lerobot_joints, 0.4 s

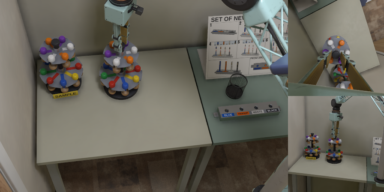R joints -45 43 78 0 59 167, 671 635 1078, 0 0 -100, -84 54 0, 40. Torso joints 142. Camera -424 761 2296, 55 -12 -82, -15 -99 5
{"j1.pos": -44.7, "j2.pos": 42.8, "j3.pos": 77.8, "j4.pos": 0.3, "j5.pos": 59.4, "j6.pos": 167.1, "grip.pos": 23, "t1.pos": 142.4}

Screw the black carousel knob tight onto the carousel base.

{"j1.pos": -44.7, "j2.pos": 42.8, "j3.pos": 77.7, "j4.pos": 0.4, "j5.pos": 59.5, "j6.pos": 163.1, "grip.pos": 28, "t1.pos": 142.4}
